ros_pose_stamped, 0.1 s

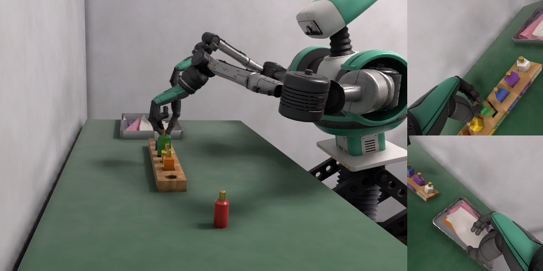R 543 -359 170, -1 0 -100, 98 20 -1, 32, tips 15 23 124, 23 70 125, 7 70 125, -10 40 66, -21 39 60. L 616 76 109, 3 3 -100, -98 20 -3, 3, tips 15 -37 124, 24 -54 125, 7 -56 126, -10 -43 56, -22 -42 51. Base. Camera 618 1174 370, -10 -97 -24, -99 9 5
right_pose: {position: {x: 0.5430, y: -0.3592, z: 0.1698}, orientation: {x: -0.632, y: -0.775, z: 0.000, w: 0.004}}
right_gripper: {position: 0.0322}
right_thumb: {thumb_x: 0.0151, thumb_y: 0.0232, thumb_z: 0.1242}
right_index: {index_x: 0.0233, index_y: 0.0705, index_z: 0.1253}
right_middle: {middle_x: 0.0065, middle_y: 0.0704, middle_z: 0.1252}
right_ring: {ring_x: -0.0096, ring_y: 0.0401, ring_z: 0.0657}
right_little: {little_x: -0.0214, little_y: 0.0391, little_z: 0.0596}
left_pose: {position: {x: 0.6159, y: 0.0756, z: 0.1095}, orientation: {x: -0.634, y: 0.773, z: 0.000, w: 0.020}}
left_gripper: {position: 0.0032}
left_thumb: {thumb_x: 0.0152, thumb_y: -0.0368, thumb_z: 0.1242}
left_index: {index_x: 0.0238, index_y: -0.0535, index_z: 0.1248}
left_middle: {middle_x: 0.0066, middle_y: -0.0565, middle_z: 0.1257}
left_ring: {ring_x: -0.0099, ring_y: -0.0432, ring_z: 0.0556}
left_little: {little_x: -0.0220, little_y: -0.0417, little_z: 0.0510}
base: {forward: 0.0000, left: 0.0000, turn_left: 0.000}

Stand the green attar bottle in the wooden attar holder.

right_gripper: {position: 0.0323}
right_thumb: {thumb_x: 0.0153, thumb_y: 0.0233, thumb_z: 0.1243}
right_middle: {middle_x: 0.0065, middle_y: 0.0704, middle_z: 0.1251}
right_ring: {ring_x: -0.0097, ring_y: 0.0402, ring_z: 0.0658}
right_little: {little_x: -0.0209, little_y: 0.0391, little_z: 0.0590}
left_pose: {position: {x: 0.6159, y: 0.0756, z: 0.1100}, orientation: {x: -0.634, y: 0.773, z: -0.001, w: 0.020}}
left_gripper: {position: 0.0000}
left_thumb: {thumb_x: 0.0135, thumb_y: -0.0460, thumb_z: 0.1211}
left_index: {index_x: 0.0228, index_y: -0.0525, index_z: 0.1248}
left_middle: {middle_x: 0.0059, middle_y: -0.0490, middle_z: 0.1223}
left_ring: {ring_x: -0.0101, ring_y: -0.0430, ring_z: 0.0558}
left_little: {little_x: -0.0216, little_y: -0.0417, little_z: 0.0514}
base: {forward: 0.0000, left: 0.0001, turn_left: 0.000}
